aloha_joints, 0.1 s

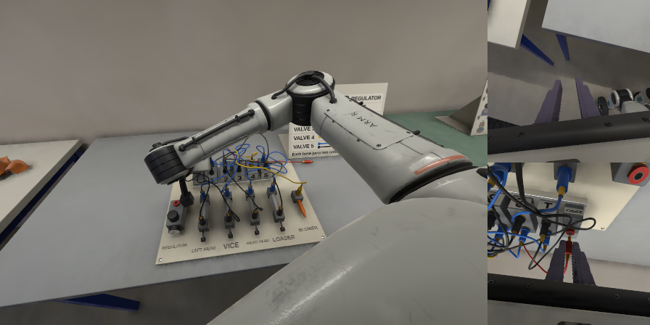R joints 92 17 -105 102 46 -91 113, 566 -92 110, 66 -27 -70, 38 93 0, 13. L joints 68 130 -61 136 105 -68 -171, 268 460 196, 34 0 -94, 0 -100 0, 27. Torso joints 338. Base. Head -30 45. Camera 141 -41 510, 61 -35 -71, -50 -87 0
[1.186, 2.277, -1.058, 2.374, 1.837, -1.190, -2.976, 0.21, 1.612, 0.288, -1.839, 1.782, 0.811, -1.596, 1.972, 0.10, 0.338, 0.000, 0.000, 0.000, -0.523, 0.785]

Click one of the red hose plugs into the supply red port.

[1.186, 2.277, -1.058, 2.374, 1.837, -1.190, -2.976, 0.21, 1.609, 0.287, -1.842, 1.781, 0.807, -1.595, 1.974, 0.00, 0.338, 0.000, 0.000, 0.000, -0.523, 0.785]
